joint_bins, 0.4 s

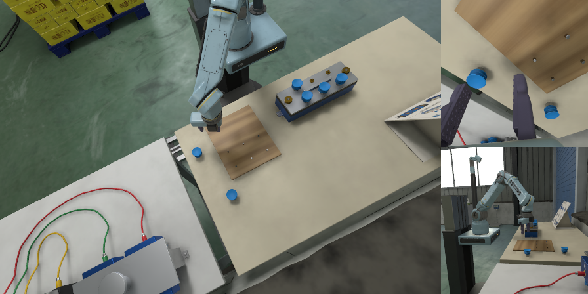R joints 17 40 -25 93 4 60 -37, 519 -303 129, 1 -1 -100, 49 87 0, 52. Torso joints 540. Base. Camera 899 -348 837, -40 3 -92, 42 90 -15

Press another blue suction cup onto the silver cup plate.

159 162 137 94 134 127 110 183 128 128 128 128
